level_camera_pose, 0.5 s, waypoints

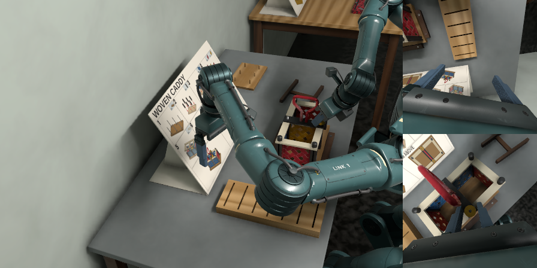R 294 828 1043, -30 85 42, 82 0 58, 33. L -9 740 836, 0 100 0, -70 0 -72, 110. Base. Camera 954, -5 63 77, 100 8 0
R573707511470585542582500558033 L498685459500600500430500428110 B500500500

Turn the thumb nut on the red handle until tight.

R573707511448586497493500600033
